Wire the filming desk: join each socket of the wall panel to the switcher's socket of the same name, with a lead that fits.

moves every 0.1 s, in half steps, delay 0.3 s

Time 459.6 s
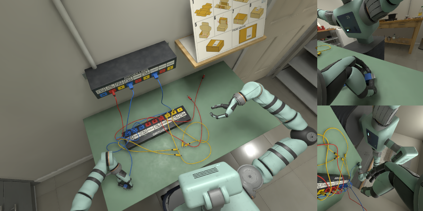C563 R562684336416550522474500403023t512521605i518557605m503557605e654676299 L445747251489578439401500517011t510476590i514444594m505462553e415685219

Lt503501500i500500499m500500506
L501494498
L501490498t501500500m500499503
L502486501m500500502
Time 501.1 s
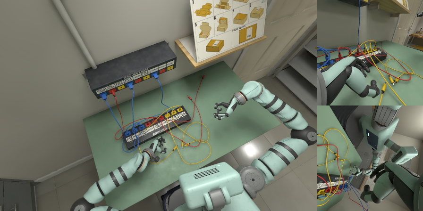C563 R563684336416550522475500403013t514521590i515557592m505537562e653675299 L503731305575566505508498400015t514480591i514441592m505463563e416691232

L504510498
hold
hold
hold
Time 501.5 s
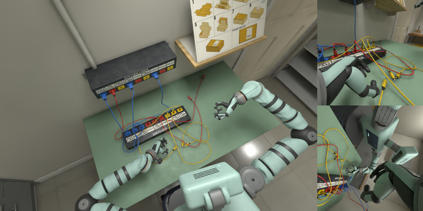C563 R563684336416550522475500403013t514521590i515557592m505537562e653675299 L505737305575566506508500400015t514480591i514441592m505463563e417697234

hold
L507502498
L517510499499498502500
L530520499499496502500
L540528499500494500500
L541532501
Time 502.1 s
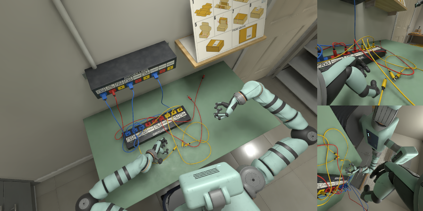C563 R563684336416550522475500403013t514521590i515557592m505537562e653675299 L506738305574567506508500400015t514480591i514441592m505463563e417699236

L538532501500496500500
L527528499
L515522497e510524516
L508514496e505514509
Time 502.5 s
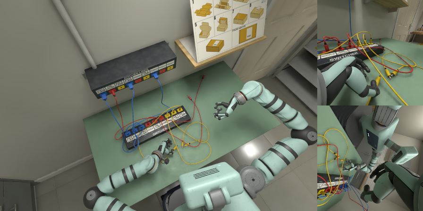C563 R563684336416550522475500403013t514521590i515557592m505537562e653675299 L515745306574567508511499401015t514480591i514441592m505463563e421710243

L501508498e502508504
Le503502500
L500500497
hold
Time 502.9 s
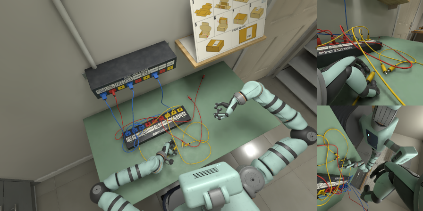C563 R563684336416550522475500403013t514521590i515557592m505537562e653676300 L518750306574567508512499401015t514480591i514441592m505463563e423714246

hold
Lt500499500i500502501
Lt500497500i500504501
Li500505500
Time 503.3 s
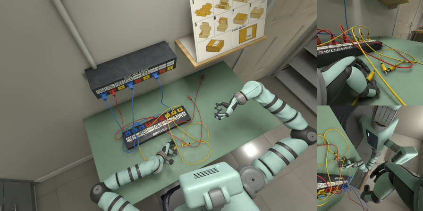C563 R563684336416550522475500403013t514521590i515557592m505537562e653676300 L518750306574567509512500401015t514480591i514441591m505463563e423714245

Lt500496500i500505500
Li501505500
Li501505500
Lt500498500i501505500
Li500505500
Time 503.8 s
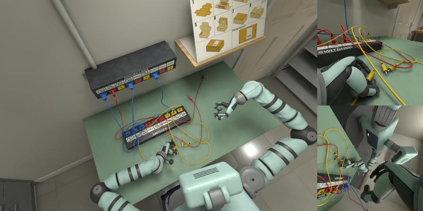C563 R563684336416550522475500403013t514521590i515557592m505537562e653676300 L518750306574567509512500401010t515477591i515445591m505463563e423714245

Lt499498499i500503499
Lt500490495i501509495m500500498
Lt501483491i503514490m500500497
Lt501482490i503515490
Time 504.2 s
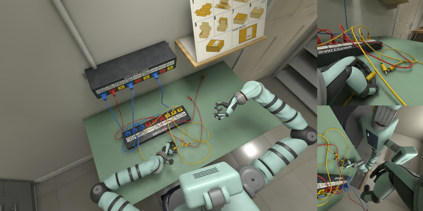C563 R563684336416550522475500403013t514521590i515557592m505537562e653676300 L518750306574567509512499401006t515475591i515450592m505463563e423714245

Lt502481490i503515491m500500497
Lt501485493i502511495
Lt501487494i502509495m500500498
Lm500500498
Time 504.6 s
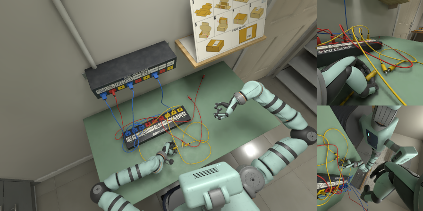C563 R563684336416550522475500403013t514521590i515557592m505537562e653676300 L518751306574567509512499401003t515473590i516454590m505462560e423714245

Lm500500498
hold
Lm500500498
hold
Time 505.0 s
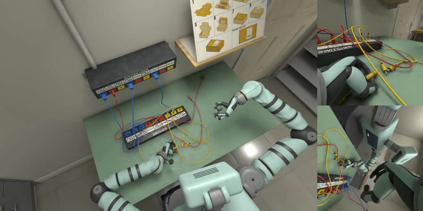C563 R563684336416550522475500403013t514521590i515557592m505537562e653676300 L518751306574567509512499401002t515472590i516453591m505462557e423714245

hold
Lm500500498
L497496497
L490492497t501489495i502509495m500500498
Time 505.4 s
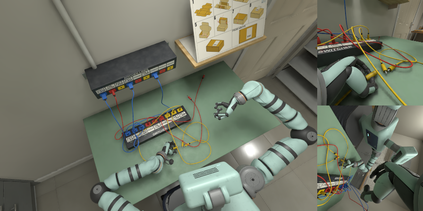C563 R563684336416550522475500403013t514521590i515557592m505537562e653676299 L518751306574567509512499401002t515472590i516453591m505462555e423714245

L480484496t501493497i501506497m500500498
L470474493m500500499
L458460494500496497500
L453444497495492493500
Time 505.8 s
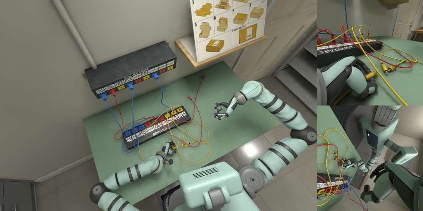C563 R563684336416550522475500403013t514521590i515557592m505537562e653676300 L516750306574567509512499401002t515472590i516453591m505462553e421712244

L452430504487486484500
L456420515481476473500
L462410523476466467500t501492496i501508495
L470404530471460460500t502490495i502509494e499458489
